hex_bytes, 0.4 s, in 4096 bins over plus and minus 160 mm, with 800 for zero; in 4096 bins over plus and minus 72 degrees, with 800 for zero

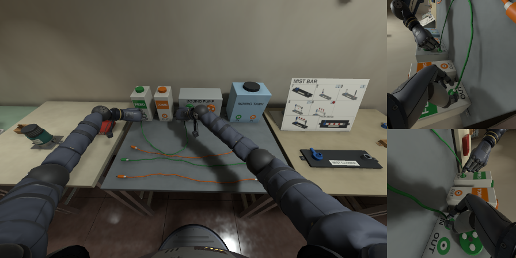R -56 530 588, 7 74 67, -99 -1 11, 0, tips 17 33 125, 17 50 125, 6 45 64, -10 43 57, -22 41 52. L -317 530 586, 1 70 71, -100 0 1, 11, tips 15 -28 124, 15 -65 125, 7 -43 74, -10 -40 66, -22 -39 60. Base. Head 0 47. Camera 589, 0 73 69, 100 0 0

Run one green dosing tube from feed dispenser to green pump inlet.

8498147B5800800800FFF8008008008008008008007F380B800800800800800800800800800800800800E17800800800800800800800800800800800800800800800800800800800800
